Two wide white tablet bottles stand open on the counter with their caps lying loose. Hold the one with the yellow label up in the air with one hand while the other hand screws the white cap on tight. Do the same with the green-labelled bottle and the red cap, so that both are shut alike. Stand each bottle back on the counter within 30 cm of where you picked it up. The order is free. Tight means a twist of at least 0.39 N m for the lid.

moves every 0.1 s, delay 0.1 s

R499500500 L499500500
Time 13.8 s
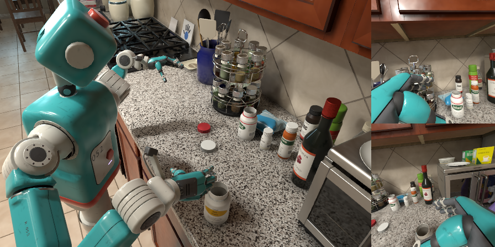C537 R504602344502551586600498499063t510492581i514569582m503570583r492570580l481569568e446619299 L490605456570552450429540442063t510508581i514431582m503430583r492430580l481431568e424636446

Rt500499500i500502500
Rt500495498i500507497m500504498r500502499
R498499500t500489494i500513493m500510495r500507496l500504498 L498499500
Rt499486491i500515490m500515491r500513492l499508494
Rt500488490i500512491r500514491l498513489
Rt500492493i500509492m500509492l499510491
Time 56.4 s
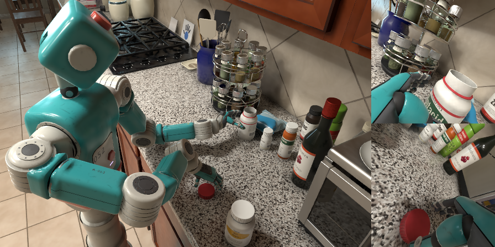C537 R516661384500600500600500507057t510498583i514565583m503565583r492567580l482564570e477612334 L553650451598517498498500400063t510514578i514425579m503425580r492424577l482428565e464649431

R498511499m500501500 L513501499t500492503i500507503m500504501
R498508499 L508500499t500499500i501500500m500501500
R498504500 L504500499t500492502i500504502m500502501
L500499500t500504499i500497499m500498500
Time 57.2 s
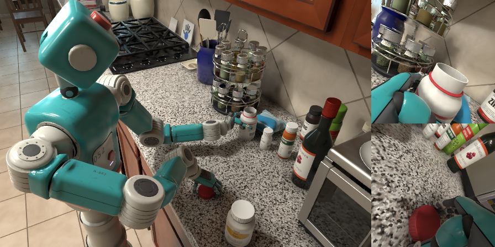C537 R516666384500600500600500507060t510496582i514565583m502567583r492567580l482565570e477615335 L558651451598517498498500400063t510512579i514426580m503425580r492425577l482428565e471646429

hold
hold
hold
hold
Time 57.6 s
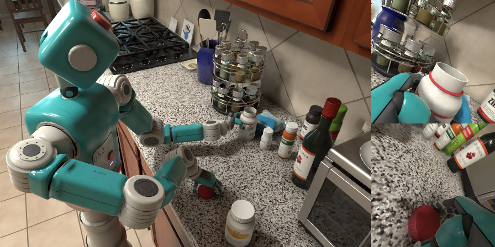C537 R516666384500600500600500507060t510496582i514565583m502567583r492567580l482565570e477615335 L558651451598517498498500400063t510512578i514426580m503425580r492425577l482427565e471646429

Ll500498498
hold
Rt500506500i500498499m500495500r500495500l500495502 Lt500496502i500506503m500506502r500504503l500507504
Ri500498499
Rt500506500i500498499m500495500r500495500l500495502 Li500506503r500505503
Rt500506500i500501499m500495500r500495500l499496501 Lt500497502i500505501m500504501r500506501l500505502
Rt500506500i500503498m500495500r500495500l499496500 Li500505500m500506500r500506500l500505502
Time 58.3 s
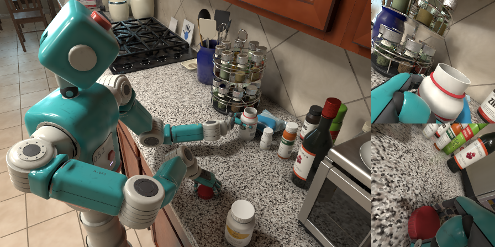C537 R516666384500600500600500507050t510501582i513561584m503562583r492562580l483559572e477615335 L558651451598517498498500400063t510509580i514431582m503431582r492429580l482436570e471646429

Rt500501500i500507498m500495500r500495500l499497500 Lt500497501i500505500l500505502
Rt500505500i500504499m500499500r500499500l500502499 Lt500501500i500505500m500505500r500505500l500501500
Rt501520498i500495500m500495499l500506498 Li500506500m500506500r500506500l500499500
Rt503534492i500486501m500491499 Li500506500
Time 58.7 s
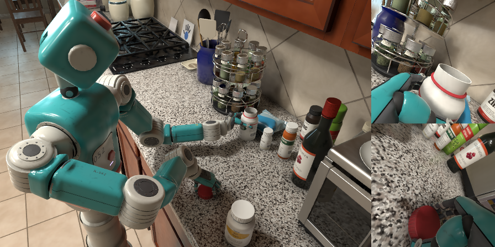C537 R516666384500600500600500507049t510502582i513563584m502559583r492557580l482553574e477615335 L558651451598517498498500400061t510508581i514437583m503437582r492435580l482441572e471646429

Rt503538488i500482501m501487498 Li500500501m500505500r500505500
Rm501486498l499503499 Lt500484504i500505501m500501500r500505500l500501500
Rt503537487i499481499m501485497r500499500l499501500 Lt501468503i500513500m500505500r500503500
Lt502455498i500522497m500509499r500505500l500503501
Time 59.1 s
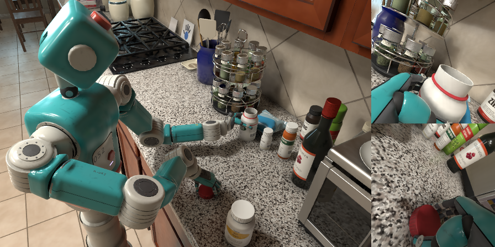C537 R516665384500600500600500507044t510506582i514561584m502560583r492558580l483557572e477615335 L558651451598517498498500400061t510511580i514439583m503440583r492440580l482440572e471646429

Lt501459498i500523497m500512499r500507500l500503501
Ri499483499m501483497r500494500 Lt499463497i500525497m500514498r500508500
Lr500509500
hold
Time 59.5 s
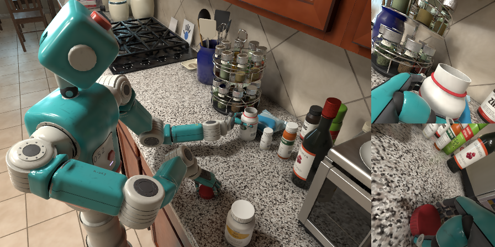C537 R516666384500600500600500507043t510507582i514560584m502561582r491558580l482558572e477615335 L558651451598517498498500400055t512504582i514439583m503439583r492438580l482442572e471646429

hold
R498485499500499500500 L498485499t498464498i499524497m501512498l500502500e502498505
R498468499500497500500t503534488i499484499m501484497 L495471496t498466498i499523497r501508500e500498508
R497453497500494500500t503533489i499485500r501496500 L484466486500502500500t497467499i499522498e492502506
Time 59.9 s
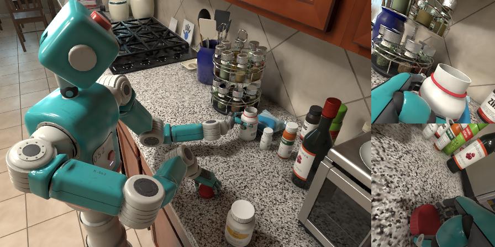C537 R516662384500600500600500508043t510507582i514560584m502560582r491556580l482558572e477611334 L558647451598517498498500400055t511505582i514440583m503439583r492439580l482442572e470646431

R495444495500492500500t502532490m501484498 L473468475500505500500t497468499i500521498m500511499r501507500e483506504
R493439494500490500500t502531490i499486500m501485498 L468477466500513500500l501502501e475506508
R492439493500489500500t501531490 L468487461500522500500t498469500i500520498m500510499e470503515
R489441490500486500500 L470494459500528500500e470498521
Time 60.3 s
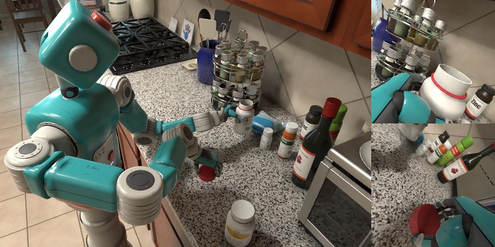C537 R515641383500600500598500518043t511507582i514560584m502560583r491556580l482558572e478601329 L550637442598518489489500401055t510505582i514440583m503439583r492439580l482442572e463648433

R486445485500484500500 L471497459500530500500t499470500l500501500e473493525
R480459479500482500500t500530491 L472498459500531499500e477488527
R476475475500480500500 L472499458499531499500e483485527
R479490477500481500500 L472499457499532500500
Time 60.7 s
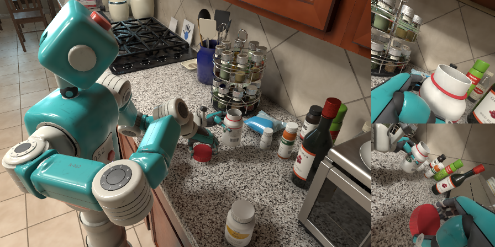C537 R509619377500600500592500540044t511507582i514560584m502560583r491556580l482558572e473589319 L537635424585518450450500414055t510505582i514440583m503440583r492439580l482442572e451646443

R485499484501485500500 L473498458500532500500
R492503492500491500500 L474499459500531500500
L474499459500531500500
L474499458500532500500
